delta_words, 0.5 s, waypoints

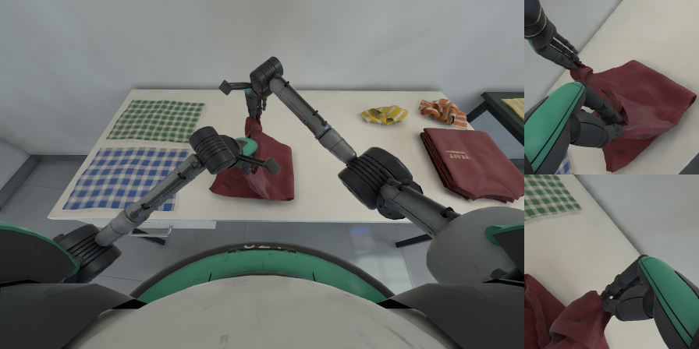R -32 427 519, 1 100 0, -29 0 96, 0, tips 15 39 125, 22 52 126, 2 51 126, -13 47 122, -27 49 109. L -38 427 282, 0 100 -1, -31 -1 -95, 0, tips 17 -39 125, 22 -53 126, 8 -51 126, -13 -47 122, -28 -49 110. Base. Head 0 57. Camera 1418, 0 85 52, 100 0 0

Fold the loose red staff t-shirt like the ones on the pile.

R right 2 tipaway 0t505539480i497477489m504488493r500501500l500500500 L right 1 tipaway 0t503462480i497521490m497511494r500500500l500500500 B500500500 E500500
